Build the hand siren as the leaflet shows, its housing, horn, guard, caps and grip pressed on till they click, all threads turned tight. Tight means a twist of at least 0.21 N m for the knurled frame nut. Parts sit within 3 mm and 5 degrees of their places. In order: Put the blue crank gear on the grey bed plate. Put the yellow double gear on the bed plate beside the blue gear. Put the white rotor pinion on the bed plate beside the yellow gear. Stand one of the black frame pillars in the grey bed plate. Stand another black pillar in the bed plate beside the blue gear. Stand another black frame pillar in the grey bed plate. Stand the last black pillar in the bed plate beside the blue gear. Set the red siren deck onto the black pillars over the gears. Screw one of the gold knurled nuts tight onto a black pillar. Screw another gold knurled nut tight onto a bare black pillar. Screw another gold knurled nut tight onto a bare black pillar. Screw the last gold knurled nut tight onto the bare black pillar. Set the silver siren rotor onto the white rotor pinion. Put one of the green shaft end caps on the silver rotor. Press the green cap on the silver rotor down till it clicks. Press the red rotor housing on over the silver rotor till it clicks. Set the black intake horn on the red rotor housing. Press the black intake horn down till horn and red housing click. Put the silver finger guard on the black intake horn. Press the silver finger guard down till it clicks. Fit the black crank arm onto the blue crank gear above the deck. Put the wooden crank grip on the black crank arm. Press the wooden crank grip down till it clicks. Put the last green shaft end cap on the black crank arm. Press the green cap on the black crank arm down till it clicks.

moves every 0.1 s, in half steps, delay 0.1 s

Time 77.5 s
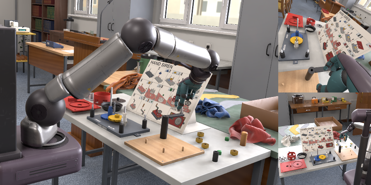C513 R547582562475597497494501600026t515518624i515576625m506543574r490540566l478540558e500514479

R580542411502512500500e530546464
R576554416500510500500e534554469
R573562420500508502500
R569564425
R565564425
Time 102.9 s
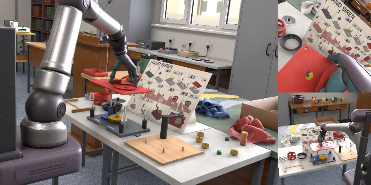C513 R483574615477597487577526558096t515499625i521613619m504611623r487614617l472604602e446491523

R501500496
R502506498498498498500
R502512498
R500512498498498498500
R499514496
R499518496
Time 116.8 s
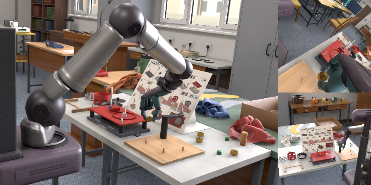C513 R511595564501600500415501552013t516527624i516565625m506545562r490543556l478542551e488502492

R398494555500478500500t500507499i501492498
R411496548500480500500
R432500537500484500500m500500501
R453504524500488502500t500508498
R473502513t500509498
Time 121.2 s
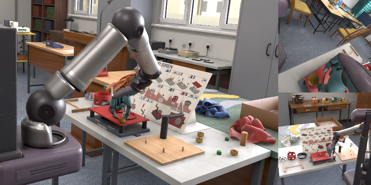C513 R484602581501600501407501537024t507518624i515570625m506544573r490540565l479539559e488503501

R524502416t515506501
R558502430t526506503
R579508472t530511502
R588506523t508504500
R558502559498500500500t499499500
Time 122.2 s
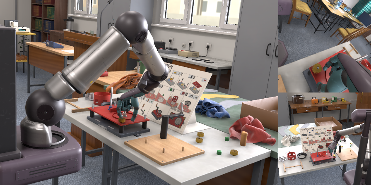C513 R491603583500600499407500536020t516522624i516571625m506543574r490540566l479539559e491506504

R442496437i499501500
R478500418t504503500
R522500417t516508501e484482456
R556502430t526510503
R580504478t521515500
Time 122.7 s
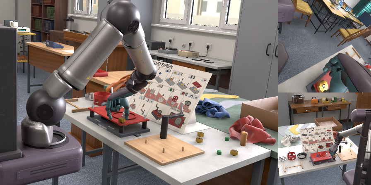C513 R485602570501600500407501536025t510517624i515571625m506543574r490540566l479539559e486501495

R588504523t503503500
R560502559t497499500
R522498580i499500500
R481498589t497498500
R446498585i490494498
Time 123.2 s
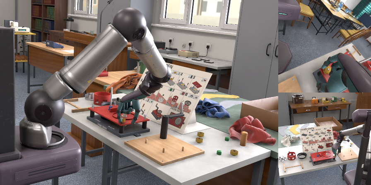C513 R495603573498600498406499534025t516523624i526581627m506543574r490540566l479539559e493508502

R421500532t499499500i493485498
R412496475i499497499
R439494433
R477498416i500501500
R522500417t515506501
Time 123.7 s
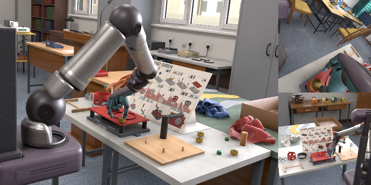C513 R483603578501600501407501536026t497516622i515571625m506543574r490540566l479539559e487502499

R558502430t525508503i500501501
R580504476t525514501
R588504523t505504500
R558502561t498499500
R522498580
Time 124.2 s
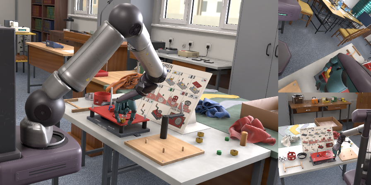C513 R495603570499600499407499535020t520524624i518576626m506543574r490540566l479539559e492506497

R481498589t496498500i495494499
R447498573i493484498
R413498515i498492498
R410494471i500499499
R439494435i500501500
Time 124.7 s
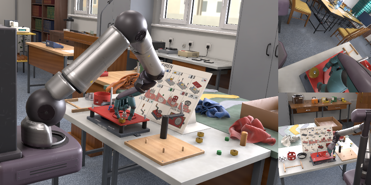C513 R487603582500600499407500536020t515522624i515570625m506543574r490540566l479539559e490505503

R478498418i500502501
R524500416t516507501
R557502428t526508503
R583512473t528510502e530524498
R588508523t507503500
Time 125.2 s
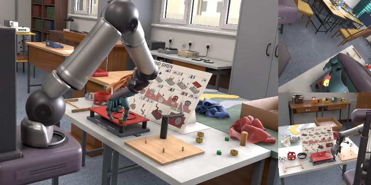C513 R488603568501600500407501536020t515522624i515572626m506543574r490540566l479539559e488502494

R558502561t498499500
R521498574t494497500
R483498557i496495499
R455496530i491494498
R458498501i491484498
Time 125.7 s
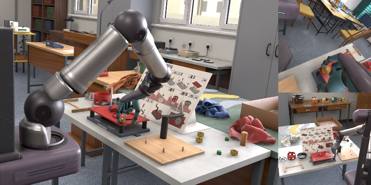C513 R494603576500600500406500535025t516522624i519581626m506543574r490540566l479539559e492507501

R472496483i496490498
Ri499499500
Ri501502500
hold
hold
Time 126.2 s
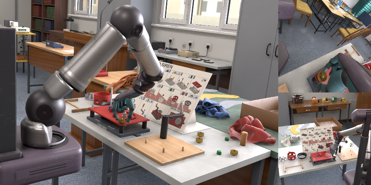C513 R490603575500600500407500537020t515522624i515571625m506543574r490540566l479539559e490504500

hold
hold
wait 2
R489500491
R484500484
R493500463
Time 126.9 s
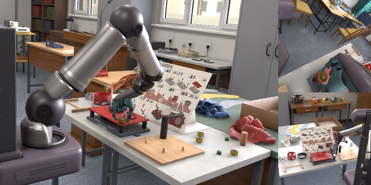C513 R488603574500600500407500537021t515522624i515571625m506543574r490540566l479539559e489503499

R516500450
R549500472
R566502510
R551500554
R520500578
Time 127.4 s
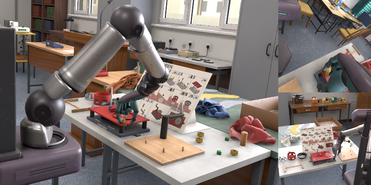C513 R495603570499600499406499535023t515521624i521576626m506543574r490540566l479539559e492506497

R479500589i494495500
R444498586i489495500
R422500538i489485499
R412496477i498496499
R441494435i501500500
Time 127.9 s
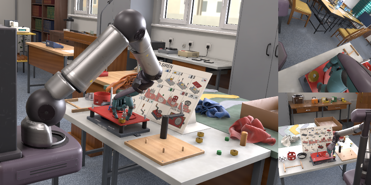C513 R485603582500600500407501536022t512520624i514570626m507543574r490540566l479539559e490505503

R477498416
R522502417t515507501
R557502428t525507504i500501500
R579510474t529512503
R588506523t506504500
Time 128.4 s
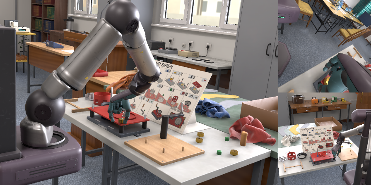C513 R490603568501600500407501536020t518523625i515572626m506543574r490540566l479539559e488502494

R558502561t498499500
R520498580t494498500
R479496587t496498500i495495499
R444496586
R422498534i492484498
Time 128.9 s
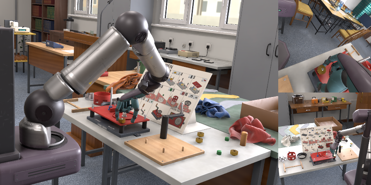C513 R492603581500600499406500535021t515522625i516574626m506543574r490540566l479539559e493508504

R412496477i498497499
R441494433
R478498418i500502500
R522500439t513503501
R550502465t524503503e511508491
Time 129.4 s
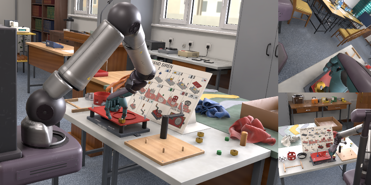C513 R483602574502600501407501536023t492519621i515571625m506543574r490540566l479539559e487501497

R548506500t528505503
R529512519t524500501
R509506521t508498501
Rt497498500
Rt492498500
